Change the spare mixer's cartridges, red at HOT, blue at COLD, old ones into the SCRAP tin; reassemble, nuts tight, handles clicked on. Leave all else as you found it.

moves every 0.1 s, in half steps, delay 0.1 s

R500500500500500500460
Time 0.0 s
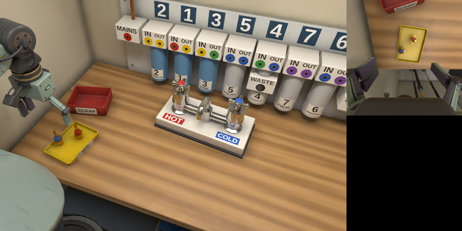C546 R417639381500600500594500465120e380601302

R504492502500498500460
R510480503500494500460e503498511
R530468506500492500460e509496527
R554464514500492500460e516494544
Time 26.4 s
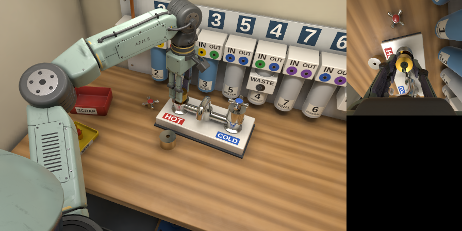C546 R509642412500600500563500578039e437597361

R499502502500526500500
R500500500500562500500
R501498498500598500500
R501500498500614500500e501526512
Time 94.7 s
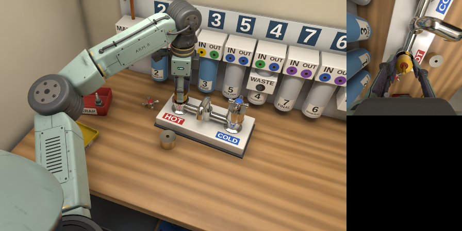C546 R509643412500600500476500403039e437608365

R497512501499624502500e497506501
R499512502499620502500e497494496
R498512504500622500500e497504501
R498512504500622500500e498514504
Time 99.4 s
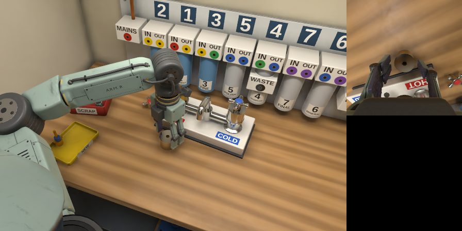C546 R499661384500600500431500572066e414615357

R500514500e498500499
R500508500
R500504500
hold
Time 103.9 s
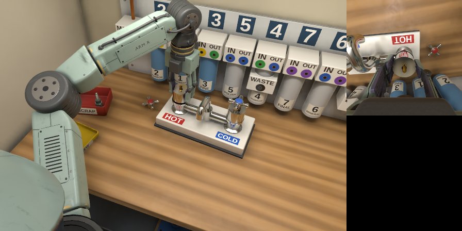C546 R509643412500600500415500552049e437605364

R500504500
hold
hold
R500504500500500500517
hold
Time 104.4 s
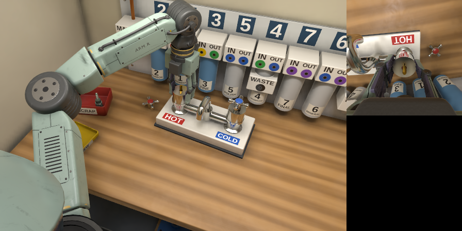C546 R509643412500600500415500552049e436605364

hold
hold
R500498500
hold
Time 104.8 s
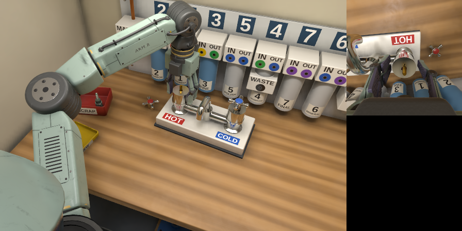C546 R509644412500600500415500552066e436606364

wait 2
R500484500
R500468500
R500446500e513470493
R499432502500494500500e519462489
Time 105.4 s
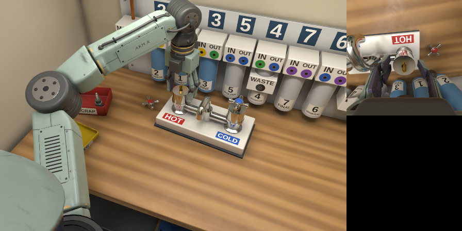C546 R509640413500600500415500552066e437604364

R491432504500470500500e515460488
R479448510500444500494e507468486
R454474524500422500500e488478485
R431498534500408500500e470488485
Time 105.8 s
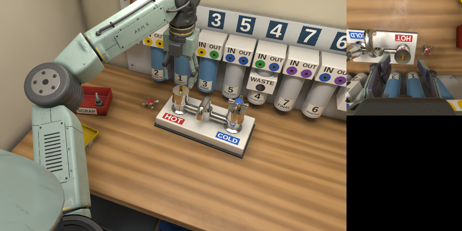C546 R507628413500600500406500534066e440597361

R421528541500404500500e458504490
R426554539500406500500e457512492
R435580534500402500500e455522495
R449590526500404500500e459526497
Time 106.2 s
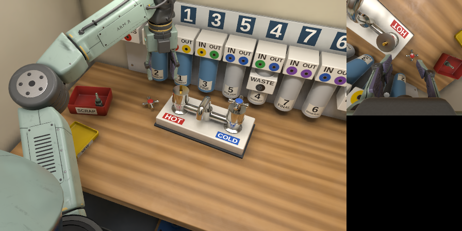C546 R492632421500600500405500468060e432597359

R466590519500406500500e468524497
R478582511500416500500e478520500
R489562503500448500500
R496542500502480501500
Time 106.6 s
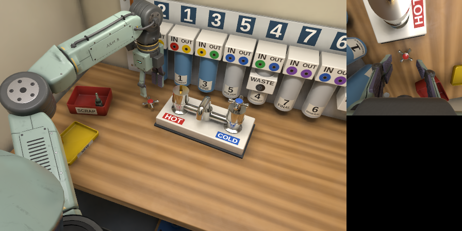C546 R484650425500600500445500416060e425602358

R499524502
R500514500500500500500
R500506500
hold
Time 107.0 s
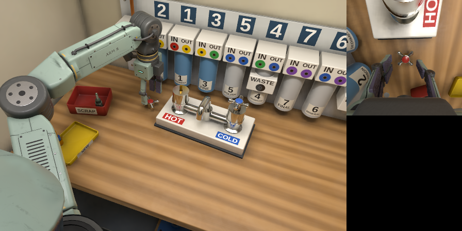C546 R484657426500600500453500412060e424604358

hold
R502514501500498500500
R502528501
R500536500500498500500
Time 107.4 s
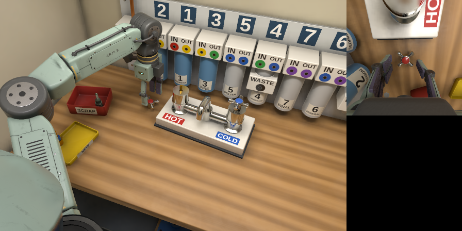C546 R484659426500600500454500411060e423605359

R500534500e496510503
R500526500e497504501
R500514500
R500506500
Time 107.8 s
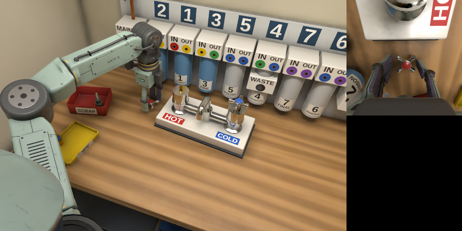C546 R484665426500600500454500411060e423607359

hold
R501500498500500500460
R500500500500500500460
R500500500500500500460
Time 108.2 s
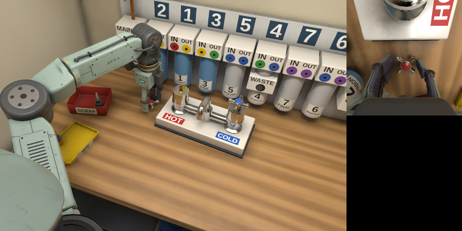C546 R484665426500600500454500411059e422608359

R500500500500500500460
R500500500500500500460
R500500500500500500460
hold
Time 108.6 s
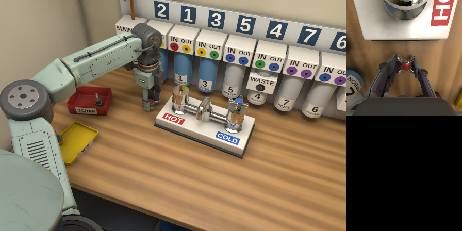C546 R484665426500600500454500411038e422608359

hold
hold
hold
hold
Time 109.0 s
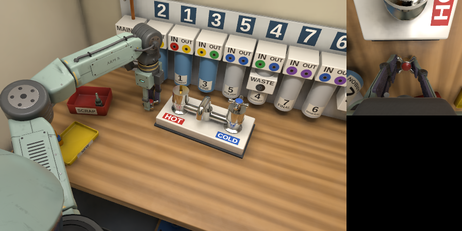C546 R484665426500600500454500411037e422608359

hold
R500486500500498500500
R500470500500496500500
R501450498500484500500
R504438497500470500500e514468494
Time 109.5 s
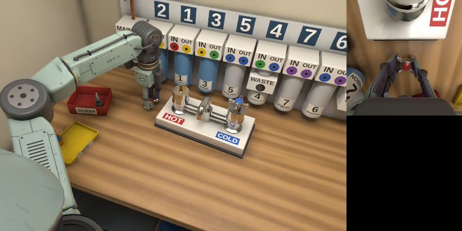C546 R484663426500600500455500411037e423607359

R508426497500464500500e519464494
R512420495500464500500e521476499
R518416491500462500500
R524418488500462500500
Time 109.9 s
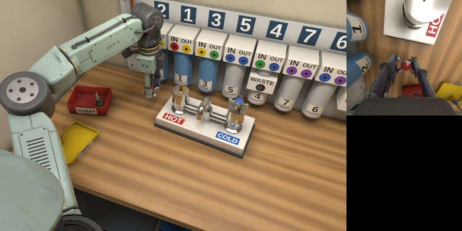C546 R485648425500600500477500403037e426601358

R535424484499462502500
R542432479499462502500
R550450476500464500500e534484504
R554470474500464500500e529494506
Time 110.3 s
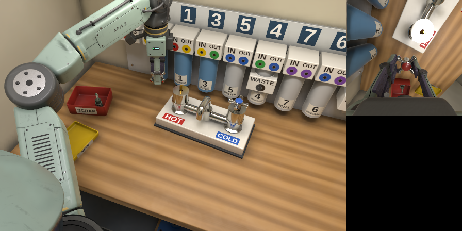C546 R492632422499600500505500400037e433594357

R554488474500466500500
R554496474500468500500
R542498479
R533500483498492499500
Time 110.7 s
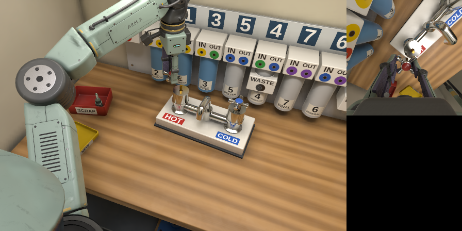C546 R503628416499600500529500404037e439592358

R521500490
R514500494
hold
hold
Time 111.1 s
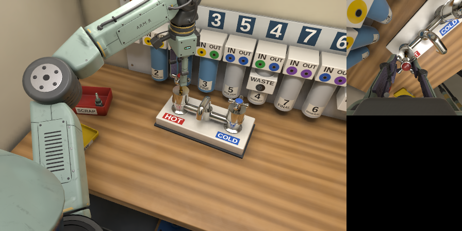C546 R508628414500600500533500405037e441592359

hold
R498512499
R498522499e489504499
R497528501e489504499
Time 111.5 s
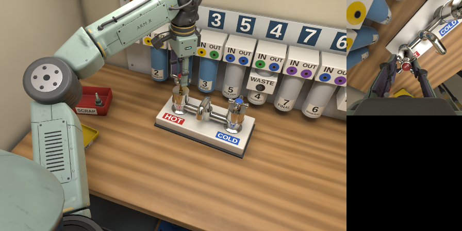C546 R509629413500600500533500405037e441593359

R500524500
R500520500
R500512500
R500506500
